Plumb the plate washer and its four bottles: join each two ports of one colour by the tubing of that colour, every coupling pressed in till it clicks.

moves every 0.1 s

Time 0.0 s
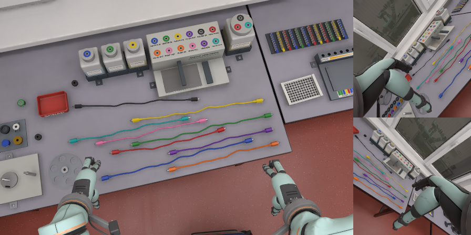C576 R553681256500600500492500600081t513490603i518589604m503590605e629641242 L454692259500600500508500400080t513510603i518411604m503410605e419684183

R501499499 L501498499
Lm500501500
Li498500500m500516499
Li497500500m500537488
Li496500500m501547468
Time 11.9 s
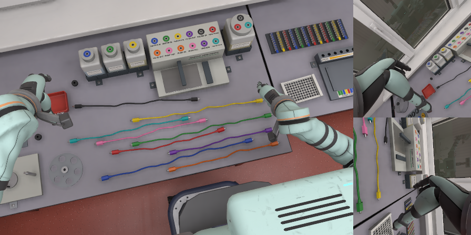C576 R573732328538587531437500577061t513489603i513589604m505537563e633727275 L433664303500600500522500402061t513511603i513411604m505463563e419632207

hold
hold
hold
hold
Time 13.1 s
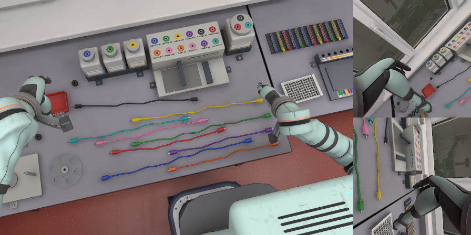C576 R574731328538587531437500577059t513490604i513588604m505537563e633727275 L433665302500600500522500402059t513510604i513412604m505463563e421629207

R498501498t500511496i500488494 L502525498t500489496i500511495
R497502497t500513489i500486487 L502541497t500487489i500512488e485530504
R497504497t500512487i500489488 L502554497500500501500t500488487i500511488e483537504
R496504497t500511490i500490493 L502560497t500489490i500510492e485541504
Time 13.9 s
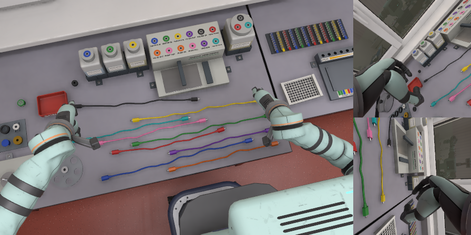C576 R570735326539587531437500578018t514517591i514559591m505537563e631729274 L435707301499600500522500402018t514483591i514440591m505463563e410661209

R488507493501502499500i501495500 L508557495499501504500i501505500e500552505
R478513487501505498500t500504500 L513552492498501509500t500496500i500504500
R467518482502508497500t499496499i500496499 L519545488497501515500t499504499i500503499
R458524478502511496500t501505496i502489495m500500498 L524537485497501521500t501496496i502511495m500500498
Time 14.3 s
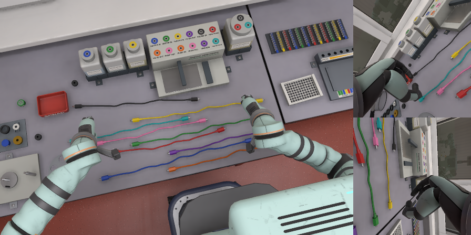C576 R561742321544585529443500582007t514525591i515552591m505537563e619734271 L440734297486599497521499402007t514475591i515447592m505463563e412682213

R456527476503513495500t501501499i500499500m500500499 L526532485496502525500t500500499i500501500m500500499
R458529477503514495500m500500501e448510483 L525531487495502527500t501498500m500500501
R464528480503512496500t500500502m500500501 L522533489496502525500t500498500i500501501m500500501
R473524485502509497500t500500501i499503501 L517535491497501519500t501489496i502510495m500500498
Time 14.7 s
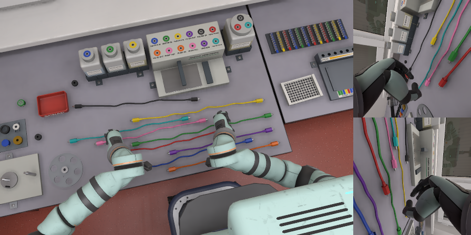C576 R543754311555580523461500592005t515526590i515551591m505537562e597739263 L449749292451587492518501402004t515474590i515450591m505464562e421706221

R481518489501506499500 L513532492497501513500t500500501i500498501m500499500
R489512493501504500500 L508523495498501508500i499495502m500500501
R495506496 L504513497
L502505498500500501500
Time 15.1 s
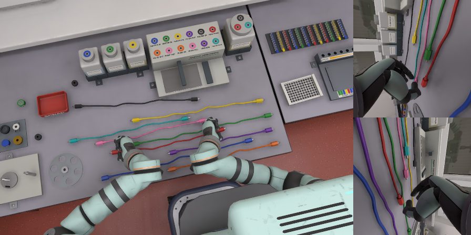C576 R537760308558579520468499595005t515527591i515552592m505537562e589739259 L452760290440579490517500401003t515472590i515450591m505463562e427715222

R501499499
R501499499500500500500
hold
hold
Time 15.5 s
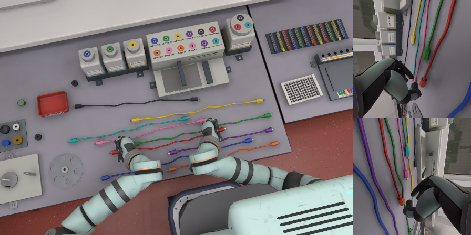C576 R536761307558579520468499595005t515527591i515552592m505537562e589739259 L452761289439579490517500401005t515473591i515448592m505464563e428715222

hold
hold
L501497500
L501496499
L502497499
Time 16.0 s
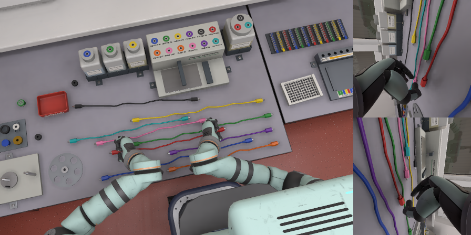C576 R536761308558579520468500595005t515527591i515552592m505537562e589739259 L453760289439579490517500401005t515473591i515448592m505464563e428715222

hold
hold
R501502500 L500502500
R501507500 L500506501
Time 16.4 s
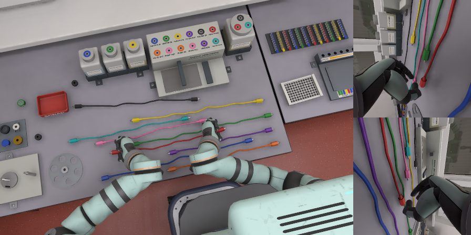C576 R536761308558579520468500595005t515527591i515552592m505537562e590739259 L453761289439579490517500401005t515473591i515448592m505464563e428715222

R501511500500499500500 L500511501500501500500e499498504
R501513500 L501514501e500498505
R501511500 L501512500
R501509499 L501509500
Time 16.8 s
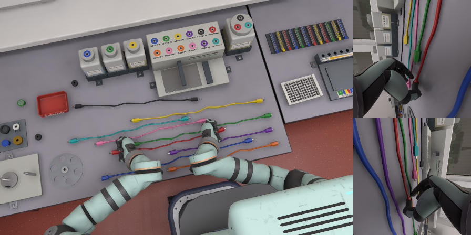C576 R536767308558578521467500594005t515527591i515552592m505537562e591739261 L452767290439579490516500401005t515473591i515448592m505464563e428715223

R501505499 L501507499
R501502500 L501503499
L501501499
hold
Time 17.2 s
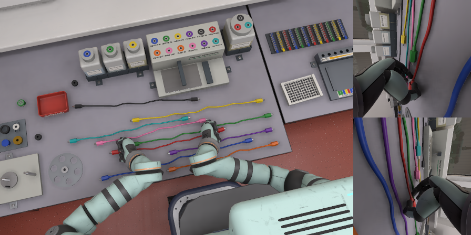C576 R536768308558579521467499594005t514527590i515552592m505537562e591739261 L452769290439579491516500401005t514473590i515448592m505464563e428716224

R501500500499500500500
hold
Rt500503500i500497500 Lt500496500i500502500
R501501500t500505500i500495500 Lt501494500i501505500
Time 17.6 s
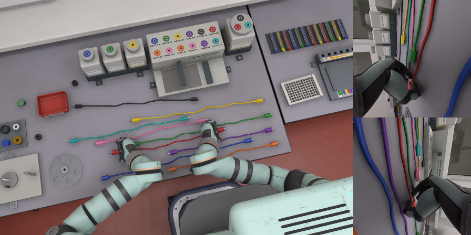C576 R536768308558579520467500594004t514528590i515552592m505537562e591739261 L452769290439579491516500401003t514472590i515448591m505464563e428716224

L500501500
Ri500495500
Rt500502500i501495500 L501500498t500503500
R502500498t500502500i501495500 Lt500500499i500502499m500500499
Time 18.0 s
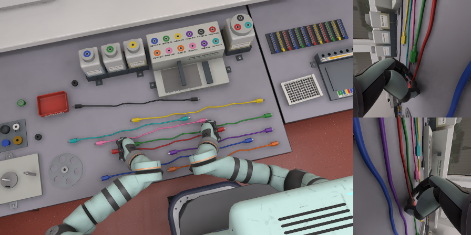C576 R536768308558579520467500594000t514531591i515549592m505536562e591739261 L452769290439579491516500401000t514470590i516451591m505464563e428716224

Rt500501500i500497500 L501499498t501495497i501506497m500500497
R502499499t501502498i501496498 L501498499t501491496i501508496
R502497499t501506496i501493496m500500497 L501496499m500500497
R501492500t501509495i502490494 L501491500t501495498i501505498m500500497
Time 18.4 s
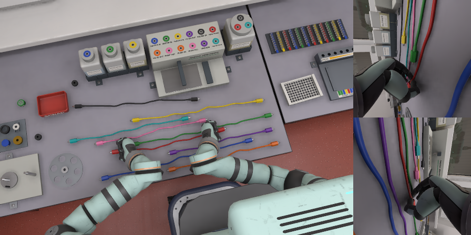C576 R536768308558579520467500594000t515532590i515548592m505536562e591739261 L452768290439579490516500401000t514468589i516453591m505463560e428716223

R500487500t500506497i501493497e498499504 L501486501t501498499i501503499
R498481501t501504498i501496498m500500497 L502481503t501497499m500500497
R497478503 L503478504
R498481503i501496498m500500497 L503480503m500500497e499497505
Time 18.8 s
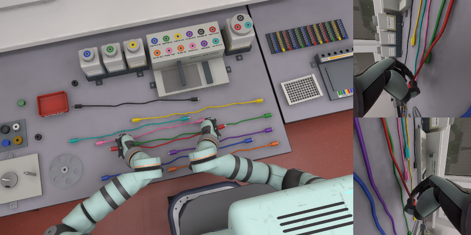C576 R535760309558579520467500594000t515532590i516547592m505537557e589739261 L453760292440579490516500401000t515469590i516453591m505463556e428715224

R499486501t500504498m500500497 L502486502
R500492500 L501492501
Rm500500498
Rm500501498
hold
R501498500 L501498500
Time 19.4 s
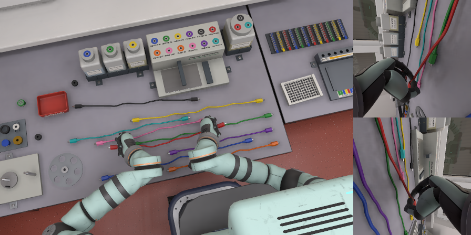C576 R535758309558579520467500594000t515532590i516547592m505537554e588738261 L453758292439579490516500401000t515468590i516453591m505463554e428715225

R503494503500500504500 L503495504502500496500
R506489508500500510500 L506491508504500491500
R510482515500500518500 L510486514506500485500
R514476521500500524500 L513482520509500479500
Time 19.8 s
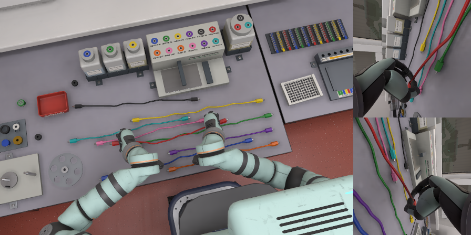C576 R536755312549585520467497594000t515532590i516547592m505538553e593739263 L455756295447585494516503401000t515468590i516453591m505463554e426712226

R516472524501500527500e533497516 L515479524511500476500
R516470525501501529500e535495516 L515477525512500474500i500504498m500499499
R515470525502503529500e533494512 L515478525513498474500t500495498i500505498
R515470525503505529500e531494508 L515478525513497474500t501494497i501506497
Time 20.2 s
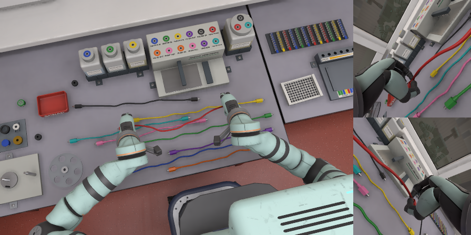C576 R542741325506598520474482595000t515532590i516547592m505538553e607737269 L463747308486598511521514403000t514468590i516453591m505463554e423707226

R513471524502506529500t501505498i501495498e526495505 L518479525513496475500t501493497
R510472523502507528500t501506497i501494497 L521479525513495475500t501492496i501507496
R506472523502508528500t501507496i501493496 L525480526512493475500t501491496i501508496m500500499
R502473522501510528500t501508496i501492496m500500499 L528481526511492475500e518521511
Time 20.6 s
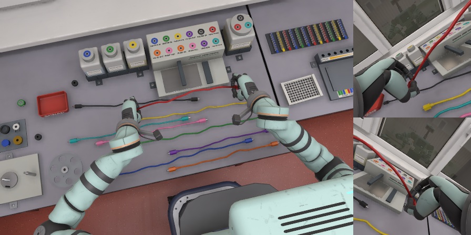C576 R544729335466591523494473596000t515532590i516547592m505538553e615735270 L473738321521593530536521409000t514468590i516453591m505462553e426712228

R500478521501511527500t501509495i501492495 L529484526511492475500
R498483520500512527500i501492495 L530487526511491475500
R497490520499513527500e487505492 L531492525509489476500
R497495520498514526500e485505492 L532496526508489476500
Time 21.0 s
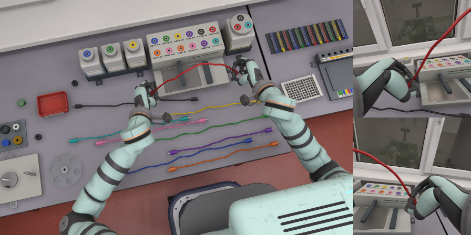C576 R542721345437571531522478595000t515532590i515546591m505538552e611737268 L487732333548574548556517419000t514468590i516453591m505463552e439723233

R496498520497516525500e488502499 L535499528508488476500
R496500522496517523500e493498507 L537500529507486478500
R497501523496516519500e494495512 L537502530505486482500
R498502522497515514500e493494513 L535503529503488485500e550508521
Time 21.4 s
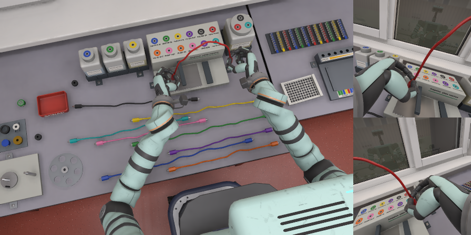C576 R540721356425549544549496587000t515532590i516546591m505538552e607737269 L502732347557550565574503432000t514468590i516453591m505463552e462734240

R500503518498511509500t501508496i502493496e496495512 L526504522502492491500e527499521
R502503512499506505500t501509496i502492496e501496509 L515504513501495496500e509495516
R501501505t501506497i501495497 L507501505t501493496e502496509
Rt500504498i499496498 L502499501t501495498i501505498
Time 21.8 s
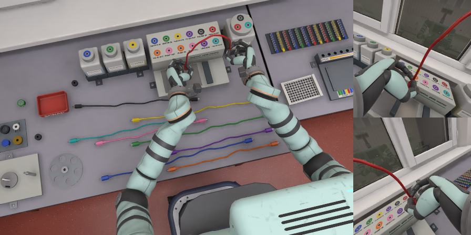C576 R540722362426543551558503581000t515532590i517546592m505538552e606735273 L510733355556544570579497439000t514468590i516453591m505463552e469734247

Lt501496498i501504498
Rm500500501 Lm500500501
hold
Li500504498
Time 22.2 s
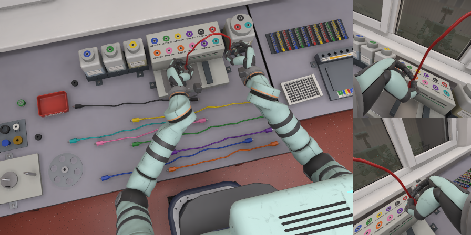C576 R540722362426543551558503581000t514532590i515547592m505538553e606735273 L510733355556544570579497439000t514468590i516453592m505463553e469733247

hold
R499498499 L499499498
hold
hold
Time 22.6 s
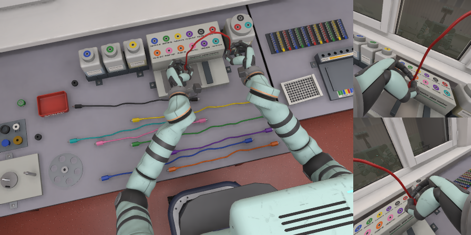C576 R540722362426544551558503581000t514532590i515547592m505538553e606735273 L510733355556544570579497439000t514468590i515453591m505463553e469734247

hold
B500496500
B500483500
B500468500
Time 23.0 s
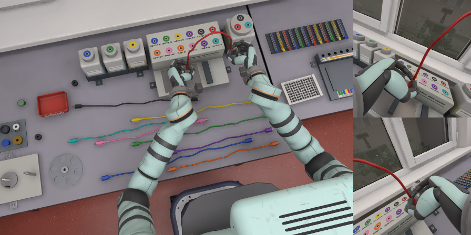C576 R543722363426544551558502581000t514532590i515547592m505538553e609735274 L512734355556543570579496439000t514468590i515453591m505463553e472734247

B500457500
B500454499
L502498500 B500461499
B500475500
